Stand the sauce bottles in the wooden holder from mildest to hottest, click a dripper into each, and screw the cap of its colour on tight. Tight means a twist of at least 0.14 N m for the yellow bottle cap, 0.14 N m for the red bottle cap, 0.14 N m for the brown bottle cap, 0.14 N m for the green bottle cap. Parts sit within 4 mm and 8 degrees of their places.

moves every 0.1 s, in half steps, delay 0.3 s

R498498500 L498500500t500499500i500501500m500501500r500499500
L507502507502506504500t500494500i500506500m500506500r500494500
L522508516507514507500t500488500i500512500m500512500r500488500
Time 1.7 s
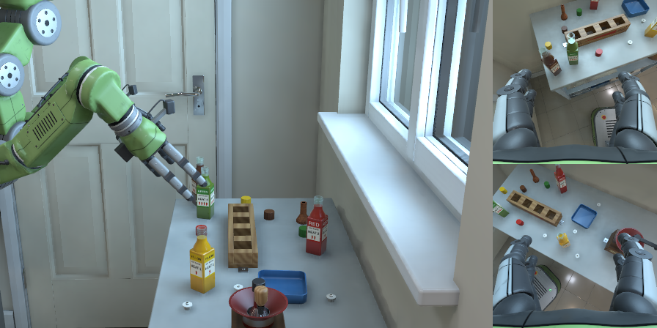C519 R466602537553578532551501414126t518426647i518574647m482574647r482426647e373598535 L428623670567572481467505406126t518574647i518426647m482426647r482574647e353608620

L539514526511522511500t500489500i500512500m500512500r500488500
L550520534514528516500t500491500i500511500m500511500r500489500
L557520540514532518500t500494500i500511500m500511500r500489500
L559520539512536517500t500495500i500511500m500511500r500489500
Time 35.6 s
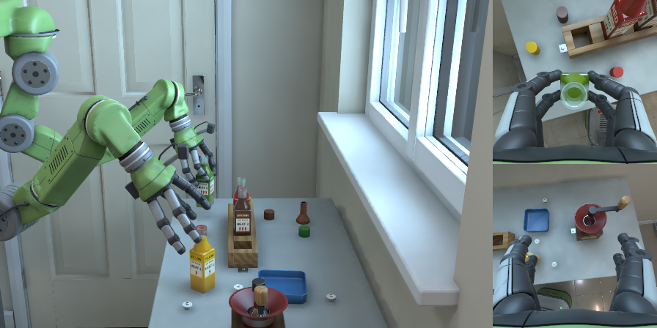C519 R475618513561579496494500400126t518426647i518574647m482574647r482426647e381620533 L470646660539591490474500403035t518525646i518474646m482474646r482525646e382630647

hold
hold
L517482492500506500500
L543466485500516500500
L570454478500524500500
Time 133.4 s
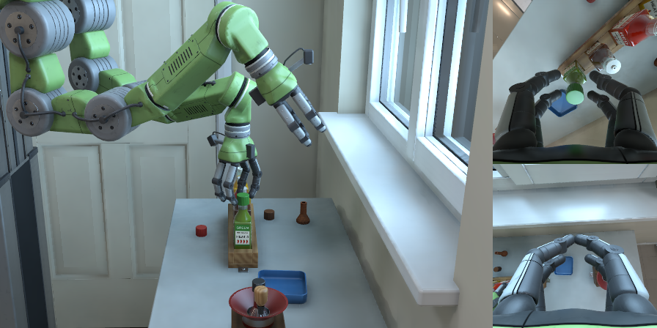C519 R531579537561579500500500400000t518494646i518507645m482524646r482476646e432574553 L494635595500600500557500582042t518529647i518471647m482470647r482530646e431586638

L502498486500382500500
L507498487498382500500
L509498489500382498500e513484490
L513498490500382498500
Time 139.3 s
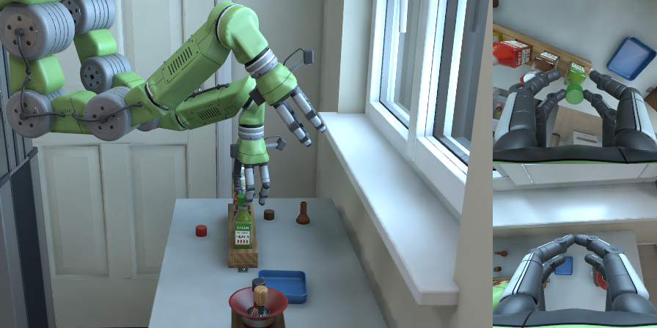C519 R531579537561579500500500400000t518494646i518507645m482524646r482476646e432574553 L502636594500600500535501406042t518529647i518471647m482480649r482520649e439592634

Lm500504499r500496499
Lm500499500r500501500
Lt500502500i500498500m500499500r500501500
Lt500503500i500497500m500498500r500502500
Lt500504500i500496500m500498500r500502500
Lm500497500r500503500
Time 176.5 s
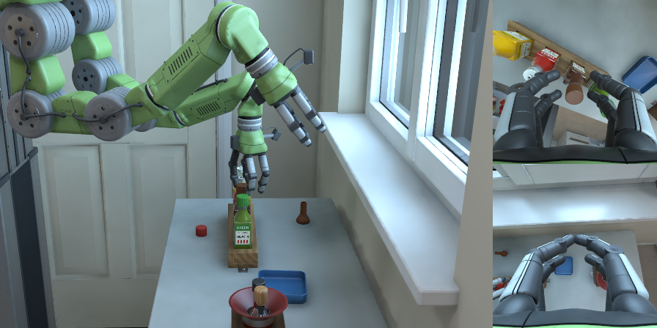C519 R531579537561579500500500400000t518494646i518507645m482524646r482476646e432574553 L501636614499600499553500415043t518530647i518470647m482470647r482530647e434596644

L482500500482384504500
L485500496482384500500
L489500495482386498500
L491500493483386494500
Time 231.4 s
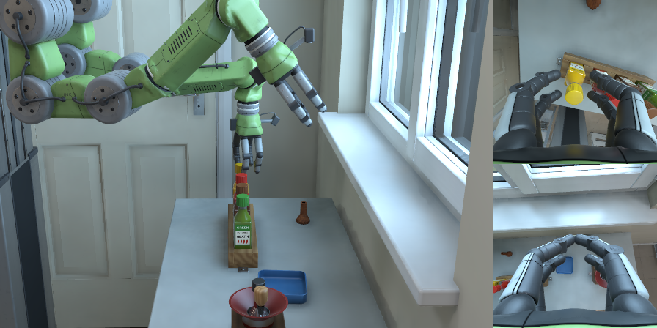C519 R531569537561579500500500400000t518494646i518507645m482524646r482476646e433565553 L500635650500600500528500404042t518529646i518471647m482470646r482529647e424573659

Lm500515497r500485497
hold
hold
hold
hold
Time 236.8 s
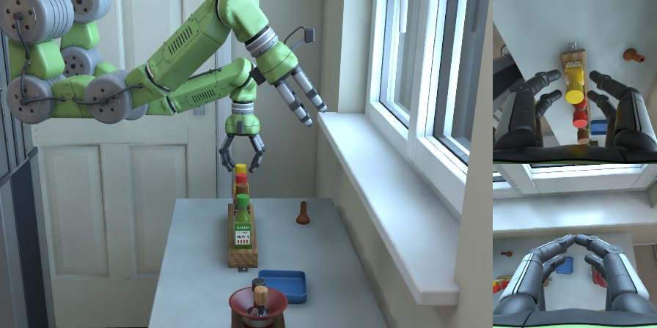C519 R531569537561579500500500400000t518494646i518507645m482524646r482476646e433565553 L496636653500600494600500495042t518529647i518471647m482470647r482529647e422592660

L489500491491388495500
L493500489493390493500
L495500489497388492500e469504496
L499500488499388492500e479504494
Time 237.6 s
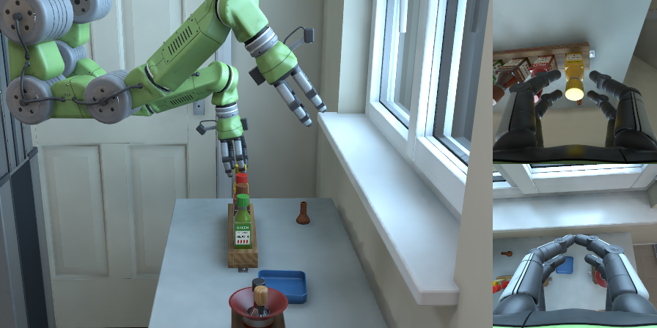C519 R531569537561579500500500400000t518494646i518507645m482524646r482476646e433565553 L494637649519598501499499600042t518529647i518471647m482471647r482529647e408591660

L507498495505388491500
L506498497507388493500
L506498501508388497500
L506498503508390499500
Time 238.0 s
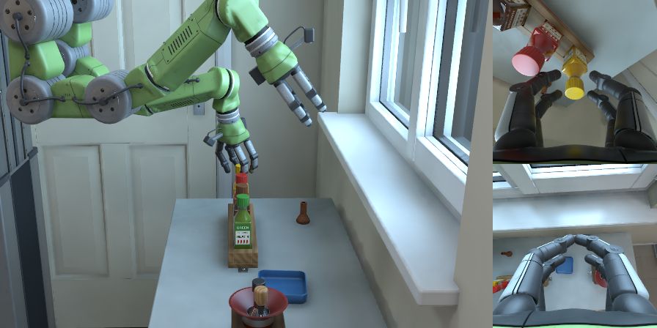C519 R531569537561579499500500400000t518494646i518507645m482524646r482476646e433565553 L495637648517597519426500568042t518529647i518471647m482471647r482529647e410588658

L504496503508398499500
L502498504508414499500
L498498502504448500500e536480494
hold
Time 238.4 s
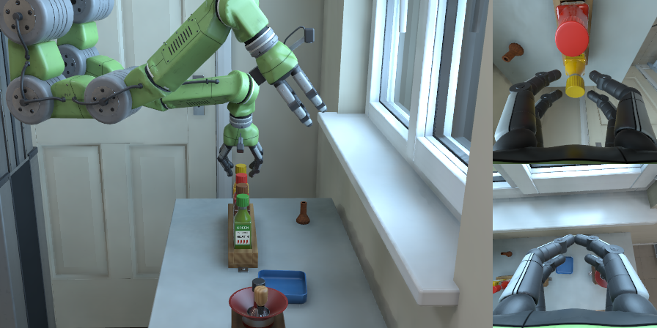C519 R531569537561579499500500400000t518494646i518507645m482524646r482476646e433565553 L496637648498595531400499494042t518529647i518471647m482471647r482529647e422581653

hold
hold
hold
hold
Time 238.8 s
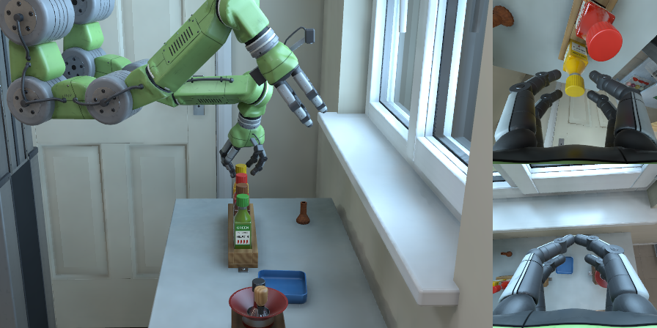C519 R531569537561579500500500400000t518494646i518507645m482524646r482476646e433566553 L496636648487594532407500463042t518529647i518471647m482471647r482529647e430576651

L500500502
hold
hold
hold
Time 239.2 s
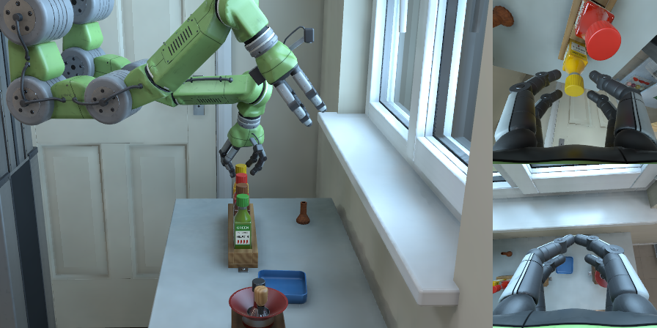C519 R531569537561579500500500400000t518494646i518507645m482524646r482476646e433566553 L496636648488594532407500464042t518529647i518471647m482471647r482529647e430576651

Lt500491500i500509500m500509500r500490500
Lt500481500i500511501m500511501r500488501
Lt500481499i500511500m500512500r500488500
Lt500486499i500512499m500513499r500487499
Lt500490499i500513498m500513498r500487498
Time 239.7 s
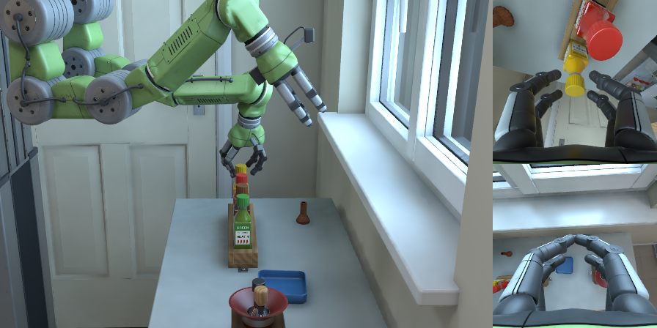C519 R531569537561579500500500400000t518494646i518507645m482524646r482476646e433566553 L496637649488594532407500464038t518527647i518473647m482473647r482528647e430576651

Lt500489498m500514497
Lt500487497i500513498m500515496r500491498
L498500502t499487495i500514497r500487496
Lt498489494i500515495r500485494
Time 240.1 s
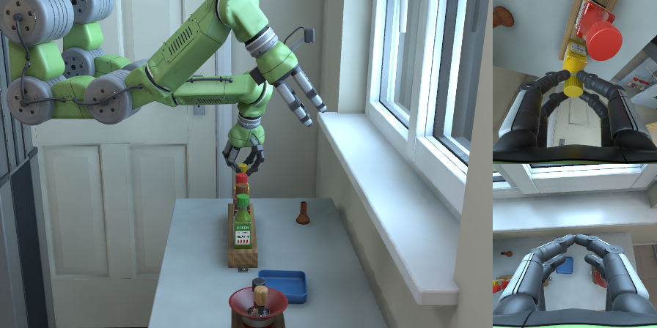C519 R531569537561579500500500400000t518494646i518507645m482524646r482476646e433566553 L496637649488594532407500464006t519509647i518487647m482486648r482512647e430576651

Lt497492493i500518492
Lt497494492i500519491r500486494
hold
hold
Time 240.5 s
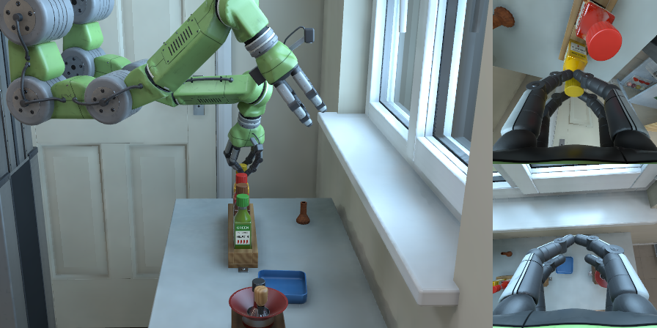C519 R531569537561579500500500400000t518494646i518507645m482524646r482476646e433566553 L496636648488594531407500464000t519504646i518490648m482487648r482511648e430576651

Lt500500503i500502498
L496496500t500499504i500502497m500511496
Lt499498504i500503496
Lt498497502i500506495
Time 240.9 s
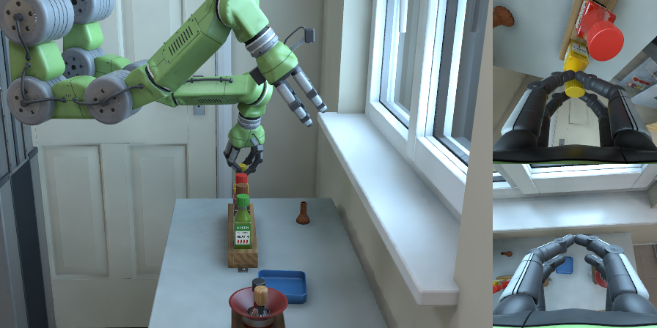C519 R531569537561579500500500400000t518494646i518507645m482524646r482476646e433566553 L497637649488594532407500464000t518507644i518493646m482489648r482511648e430576651

Lt497497500i500509495m500512495
Lt496498497i500513495
hold
hold
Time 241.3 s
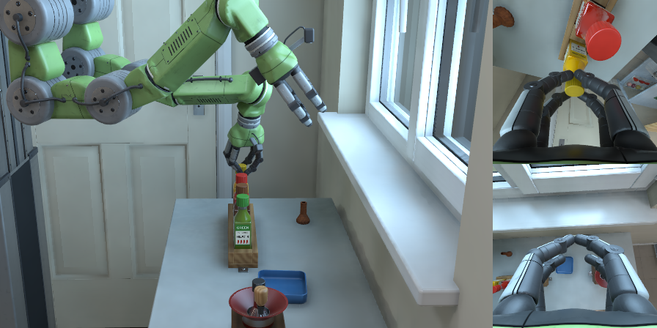C519 R531569537561579500500500400000t518494646i518507645m482524646r482476646e433566553 L496636648488594531407500464000t520506648i518490645m482488648r482511648e430576651

L496498500502520500500
L494498501502540500500
L494498501500554500500
L494498503500560500500t500499498i500503500
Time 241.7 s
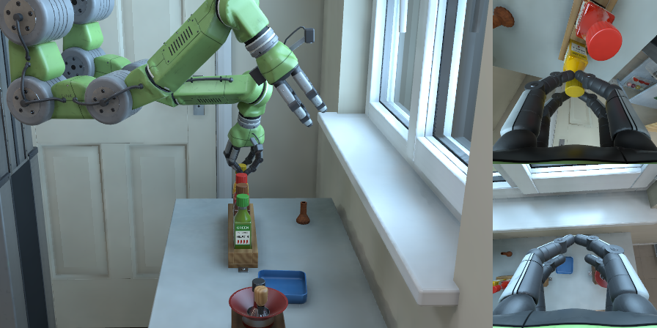C519 R531569537561579500500500400000t518494646i518507645m482524646r482476646e433566553 L496637649488594531407500464000t518507647i518492645m482488648r482511648e430576651

L494498503502564500500t500498497i500504500
L494498503502564500500i500506500
L494498503500564500500t499497497i500508499
L494498503500564500500t498496499i500510498
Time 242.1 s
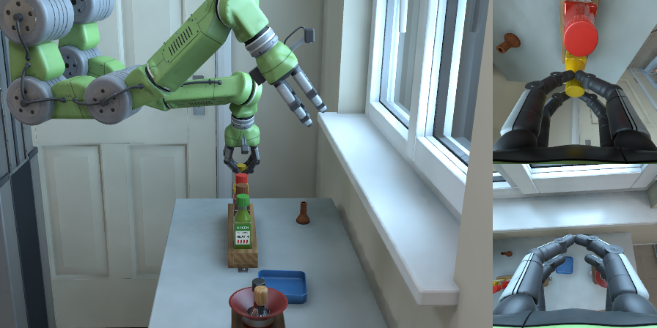C519 R531569537561579500500500400000t518494646i518507645m482524646r482476646e433566553 L496637648500594533400500498000t519507646i518492646m482488648r482511648e423581652

L494498503502566500500t498494500i500511496
L497498504502566500500
L497498504502564500500t499499500i500502497
L497498506502564500500i500501497
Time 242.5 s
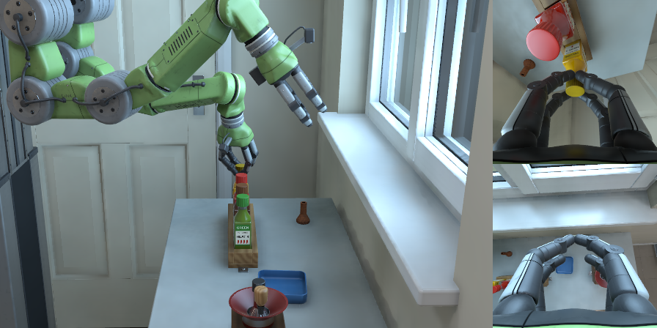C519 R531569537561579500500500400000t518494646i518507645m482524646r482476646e433566553 L496636648515594530410501543000t519508645i518493647m482489648r482511648e414586655

L497498504502566500500t498501499
L497498504502566500500t497502499i500507495
L497498504502566500500t495504500i500512494m500509496
L498496504500564498500t493506501i500516493
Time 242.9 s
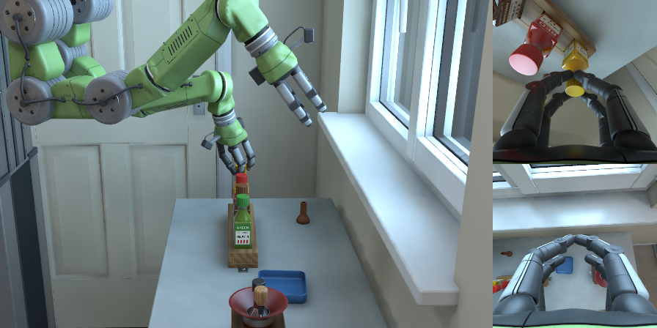C519 R531569537561579500500500400000t518494646i518507645m482524646r482476646e433566553 L496636649527594520439500580000t520505645i518490647m482490648r482511648e406590658

L498494504500560498500
L498494504502552498500t498503503i500503501
L498494504502538498500t496504505i500505502m500505497
L498494504502526498500t493507507i500509501m500503498
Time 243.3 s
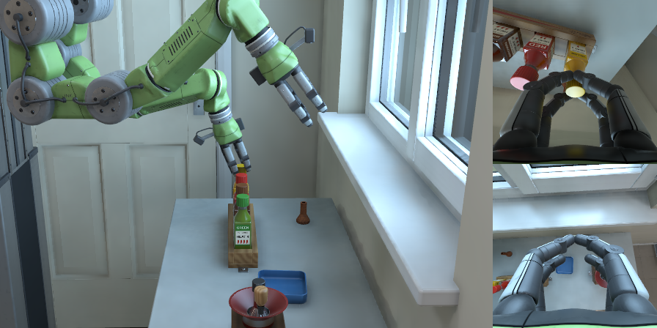C519 R531569537561579500500500400000t518494646i518507645m482524646r482476646e433566553 L496637649533594506481500598000t520504643i518491645m482493647r482511648e400592661

Lt489511507r500488495
L498498502502506498500t489516506i500515496r500489495
Lt489519504i500516493m500506497r500487494
L502498502500502496500
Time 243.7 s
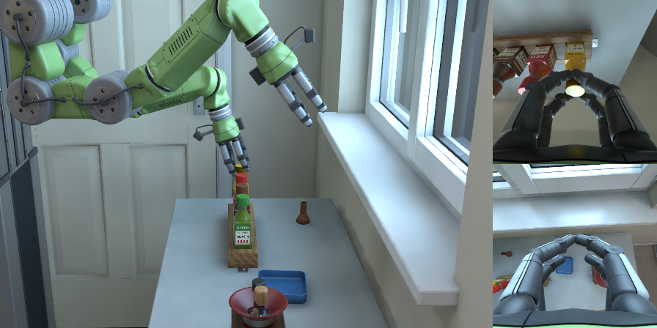C519 R531569537561579500500500400000t518494646i518507645m482524646r482476646e433566553 L496637649533594497509500600000t521502645i518489648m482493647r482509647e400592661

hold
hold
L500498502t500507503i500492499m500494500r500498499
Lt500521502i500491499m500491499r500512500
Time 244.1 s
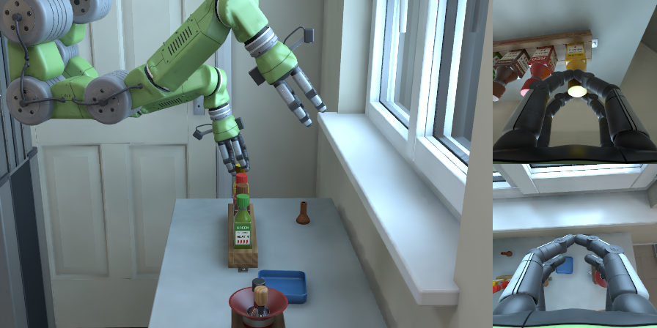C519 R531569537561579500500500400000t518494646i518507645m482524646r482476646e433566553 L495636649532595497511500599000t520504646i518493648m482494647r482514649e400592661

Lt500519500i500491499m500491499r500511499
Lt498516498i500490499m500491498r500509498
Lt498519499i500489500m500487501r500510498
Lt499518500i500487500m500485501r500505499
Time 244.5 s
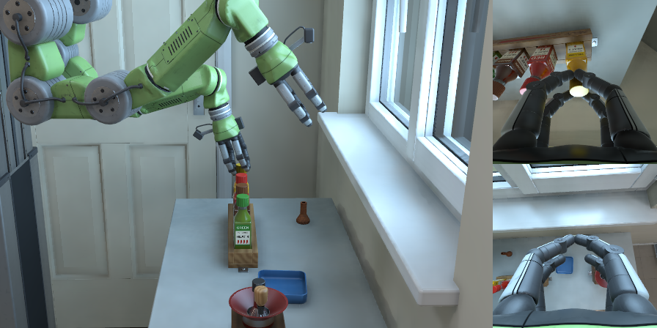C519 R531569537561579500500500400000t518494646i518507645m482524646r482476646e433566553 L496636649533594496511500599003t521508647i518489647m482490646r482520650e400592661

Lt500508502i500490500r500501500
Lt500498501i500494500
Lt500494500m500498500r500498499
Lt499495500
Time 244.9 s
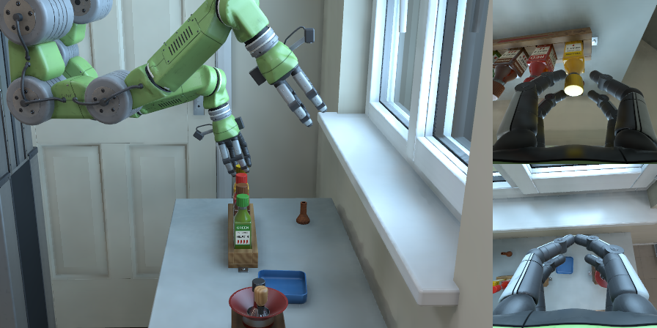C519 R531569537561579500500500400000t518494646i518507645m482524646r482476646e433566553 L496636649534594496511500599040t519533646i518477647m482476646r482532648e399592661

hold
hold
Re502498500 L498470500494486501500t500502500i500496500m500497500r500503500e508502499
L498440500488470499500t500508500i500491500m500492500r500509500
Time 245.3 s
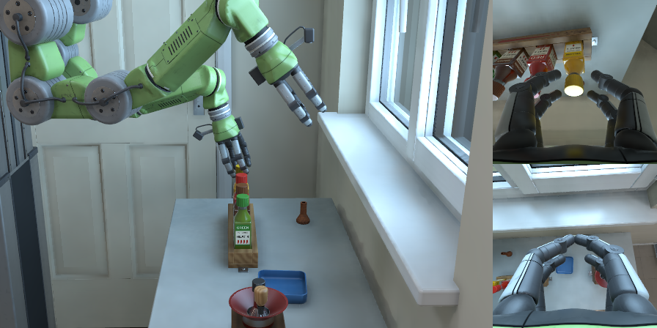C519 R531569537561579500500500400000t518494646i518507645m482524646r482476646e433566553 L496636649534594496511500599044t519531647i518471646m482470647r482529647e399592661

L498412500482458498500t500513500i500487500m500487500r500513500
L498396500478448501500i500489500r500511500
L498388502476444501500
L498386500474444501500
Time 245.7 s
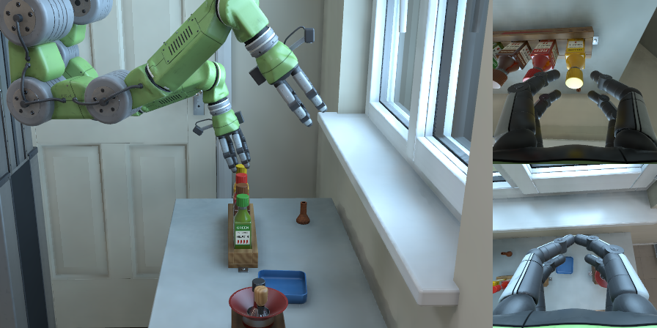C519 R531569537561579499500500400000t518494646i518507645m482524646r482476646e433565553 L496631649535594496501504600049t518532647i518468647m482468647r482532647e400592661

L500386500474444501500e528456497
L502390502474442501500e538464497
L517404506472440501500e554472496
L535424508470440502500e564476496
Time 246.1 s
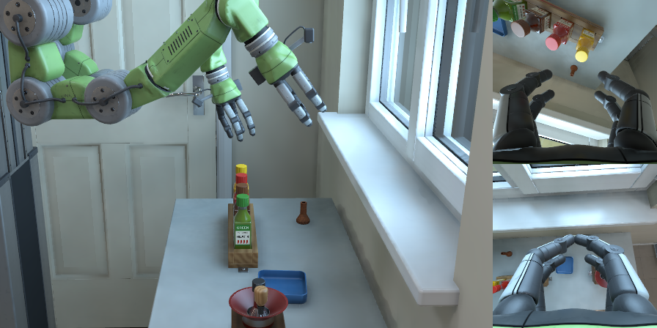C519 R531569537561579500500500400000t518494646i518507645m482524646r482476646e433565553 L496608649537593494464521591069t518543647i518458647m482458647r482542647e403583661

L560452511470440502500e572482499
L576476513470440502500e573482501
L585492518470442502500e569484506
L585498524470444502500e565484508
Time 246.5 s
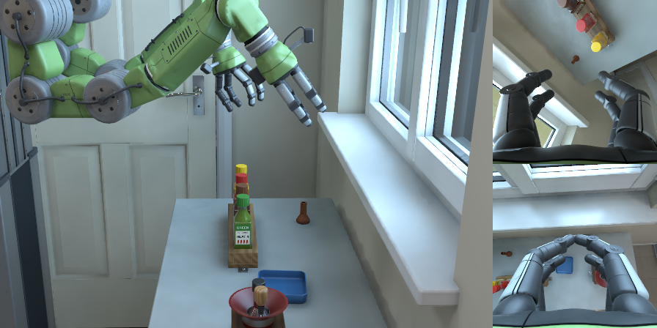C519 R531569537561579499500500400000t518494646i518507645m482524646r482476646e433565553 L499589650540591492430536562070t518543647i518457647m482457647r482543647e413577660

L584500530472446501500e562484513
L581500535472446501500e558482515
L575498539472448499500
L569498542472448499500
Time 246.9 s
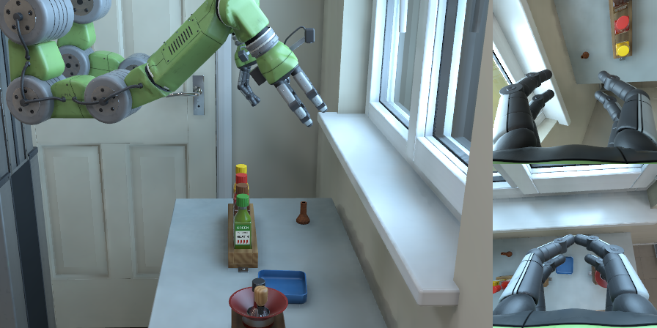C519 R531569537561579499500500400000t518494646i518507645m482524646r482476646e433565553 L517586653541591489412542519070t518543647i518457647m482457647r482543647e427573661

L549502540474450501500
L524506533474452501500
L489510525474452501500
L460516519474454501500
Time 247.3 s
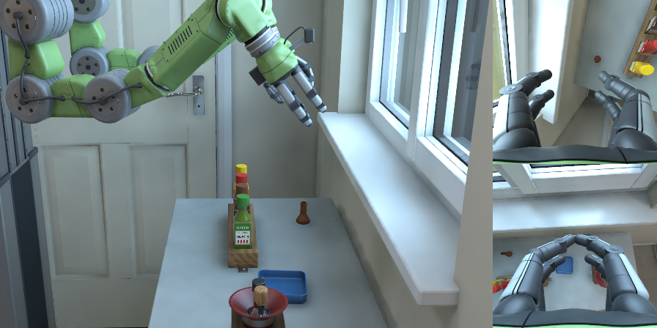C519 R531569537561579499500500400000t518494646i518507645m482524646r482476646e433565553 L533586661544589487411540476070t518543647i518457647m482457647r482543647e439568665

L443526513472454503500
L443536509472454505500
L457550507472456505500
L472562505472456505500
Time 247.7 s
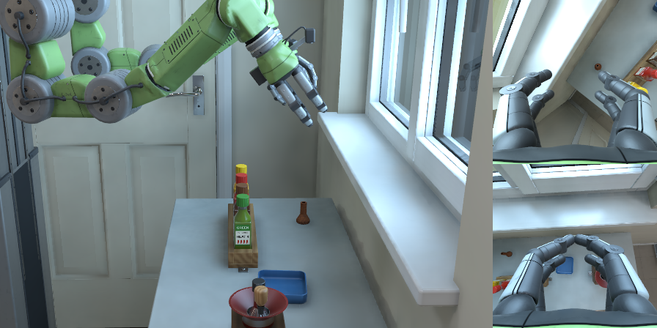C519 R531569537561579500500500400000t518494646i518507645m482524646r482476646e433565553 L534588667547587486425530441070t518543647i518457647m482457647r482543647e436569667

L488566501474460505500
L496560500478466505500
L498544500484476504500
L496528500490484501500
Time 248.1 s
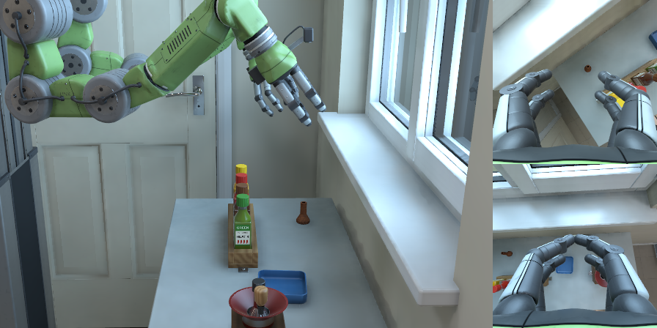C519 R531569537561579500500500400000t518494646i518507645m482524646r482476646e433565553 L524598668549586484449513415070t518543647i518457647m482457647r482543647e424575667

L496512500496492500500
L496504500
hold
hold
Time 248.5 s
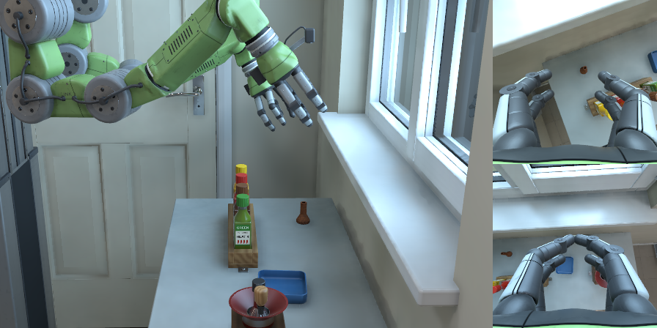C519 R531569537561579499500500400000t518494646i518507645m482524646r482476646e433565553 L524608668550585483466501406070t518543647i518457647m482457647r482543647e421579666

hold
hold
hold
hold
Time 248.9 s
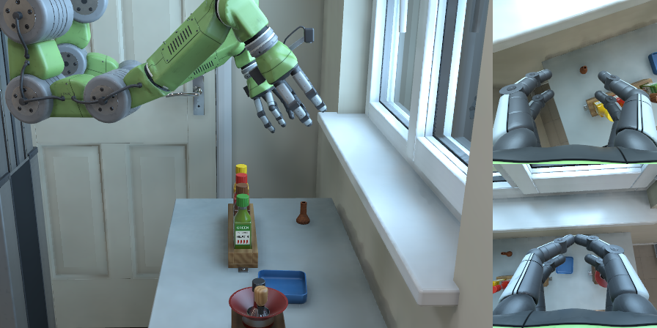C519 R531569537561579499500500400000t518494646i518507645m482524646r482476646e433565553 L524608668550585483467500406070t518543647i518457647m482457647r482543647e420579666

hold
hold
hold
hold
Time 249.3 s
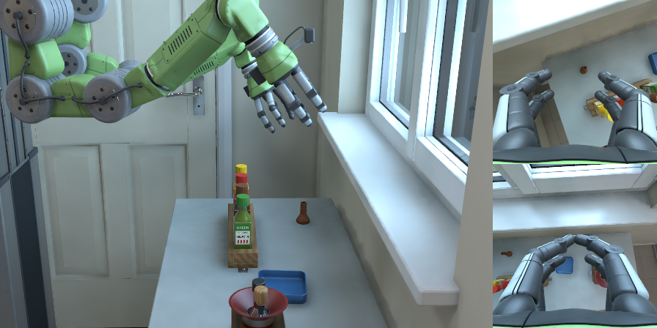C519 R531569537561579499500500400000t518494646i518507645m482524646r482476646e433565553 L524608668550585483467500406070t518543647i518457647m482457647r482543647e420579666

hold
hold
hold
hold
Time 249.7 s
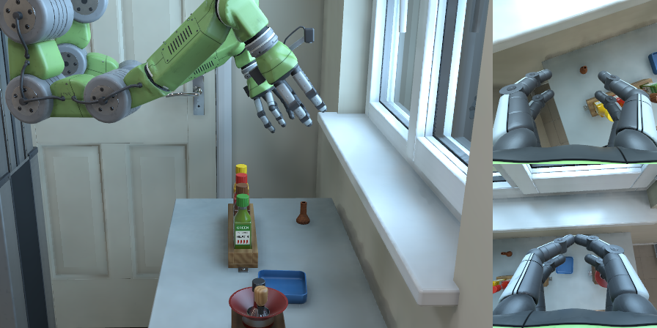C519 R531569537561579499500500400000t518494646i518507645m482524646r482476646e433565553 L524608668550585483467500406070t518543647i518457647m482457647r482543647e420579666

done
